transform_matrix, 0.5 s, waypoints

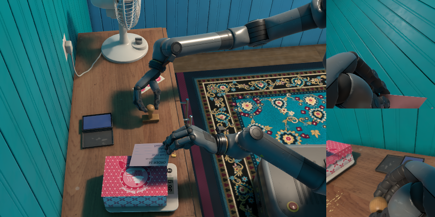R 715 -58 668, -22 63 -74, 95 31 -1, 23, tips 17 27 123, 25 67 125, 6 67 124, -14 61 121. L 651 177 752, 91 17 -37, -38 2 -93, 0, tips 17 -39 123, 24 -52 125, 6 -51 124, -13 -49 121. Camera 660 836 1616, 1 -68 -73, -100 0 -1
right matrix: -0.218 0.952 -0.215 0.715 0.711 0.306 0.633 -0.058 0.669 -0.015 -0.743 0.668; gripper: 0.023; thumb: 0.017 0.027 0.123; index: 0.025 0.067 0.125; middle: 0.006 0.067 0.124; ring: -0.014 0.061 0.121
left matrix: 0.147 -0.376 0.915 0.651 -0.986 0.016 0.165 0.177 -0.077 -0.927 -0.368 0.752; gripper: 0.000; thumb: 0.017 -0.039 0.123; index: 0.024 -0.052 0.125; middle: 0.006 -0.051 0.124; ring: -0.013 -0.049 0.121

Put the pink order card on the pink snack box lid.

right matrix: -0.219 0.952 -0.215 0.715 0.711 0.307 0.633 -0.058 0.669 -0.014 -0.743 0.668; gripper: 0.008; thumb: 0.017 0.039 0.121; index: 0.025 0.060 0.123; middle: 0.006 0.063 0.123
left matrix: 0.375 -0.479 0.794 0.698 -0.923 -0.111 0.369 0.212 -0.089 -0.871 -0.484 0.727; thumb: 0.019 -0.048 0.120; index: 0.023 -0.046 0.123; middle: 0.006 -0.049 0.123; ring: -0.013 -0.048 0.121
